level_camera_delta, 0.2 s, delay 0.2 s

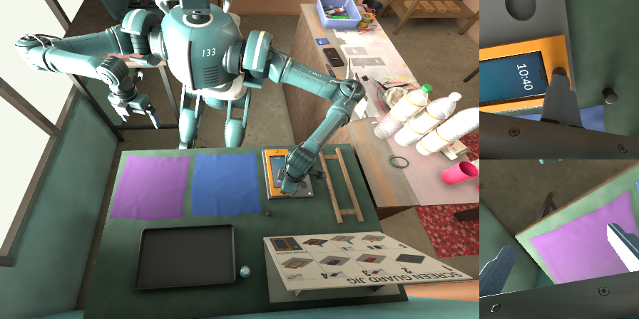R -327 618 498, 0 100 0, 97 0 -24, 110. L 194 735 295, 0 100 -1, -32 -1 -95, 0. Base. Camera 798, 3 87 49, 100 -4 0

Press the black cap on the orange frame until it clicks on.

R500500499500500500500 L500515500500500500500 B500500500
